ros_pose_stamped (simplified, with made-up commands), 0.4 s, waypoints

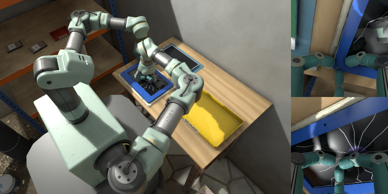R 416 215 829, 1 15 -99, -78 -62 -10, 10, tips 0 -17 129, 8 3 124, -13 7 128. L 480 323 834, 0 0 -100, -68 -74 0, 24, tips 0 20 132, 16 -10 132, -18 -10 133. Base. Camera 32 -373 1644, 30 49 -82, 79 -61 -8
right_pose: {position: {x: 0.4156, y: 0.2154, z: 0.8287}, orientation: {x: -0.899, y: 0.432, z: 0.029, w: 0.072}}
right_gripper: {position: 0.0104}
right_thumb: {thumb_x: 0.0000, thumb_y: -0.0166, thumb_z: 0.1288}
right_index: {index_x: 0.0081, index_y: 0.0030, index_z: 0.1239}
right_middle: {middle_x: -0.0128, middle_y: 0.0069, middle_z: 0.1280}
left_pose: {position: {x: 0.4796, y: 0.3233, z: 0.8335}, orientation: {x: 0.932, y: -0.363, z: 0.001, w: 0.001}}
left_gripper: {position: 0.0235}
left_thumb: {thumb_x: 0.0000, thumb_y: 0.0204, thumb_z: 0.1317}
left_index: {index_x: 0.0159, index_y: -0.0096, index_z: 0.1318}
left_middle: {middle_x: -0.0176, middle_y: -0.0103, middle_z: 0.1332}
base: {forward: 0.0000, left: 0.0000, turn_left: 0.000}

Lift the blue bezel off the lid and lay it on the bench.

right_pose: {position: {x: 0.4151, y: 0.2149, z: 0.8103}, orientation: {x: -0.898, y: 0.432, z: 0.038, w: 0.075}}
right_gripper: {position: 0.0211}
right_thumb: {thumb_x: 0.0000, thumb_y: -0.0191, thumb_z: 0.1317}
right_index: {index_x: 0.0165, index_y: 0.0090, index_z: 0.1316}
right_middle: {middle_x: -0.0158, middle_y: 0.0091, middle_z: 0.1315}
left_pose: {position: {x: 0.4804, y: 0.3238, z: 0.8384}, orientation: {x: 0.932, y: -0.363, z: -0.006, w: -0.018}}
left_gripper: {position: 0.0084}
left_thumb: {thumb_x: 0.0000, thumb_y: 0.0141, thumb_z: 0.1290}
left_index: {index_x: 0.0088, index_y: -0.0045, index_z: 0.1282}
left_middle: {middle_x: -0.0065, middle_y: -0.0033, middle_z: 0.1264}
base: {forward: -0.0001, left: -0.0001, turn_left: 0.000}
